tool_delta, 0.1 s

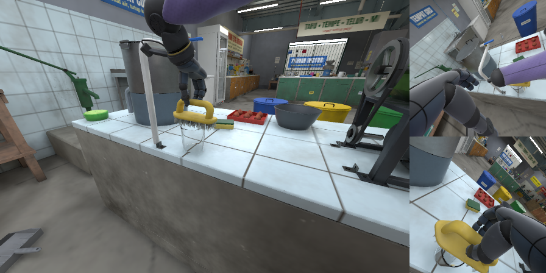R -37 75 438, 0 100 -1, 58 1 82, 31, tips 17 16 105, 26 63 106, 7 63 106. L -117 -210 239, 0 100 0, 28 0 -96, 83, tips 17 11 104, 26 -92 107, 7 -92 107. Camera 248, 0 41 91, 100 0 0

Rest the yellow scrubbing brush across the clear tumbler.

R499500496500500500517t500488500i500513500m500513500
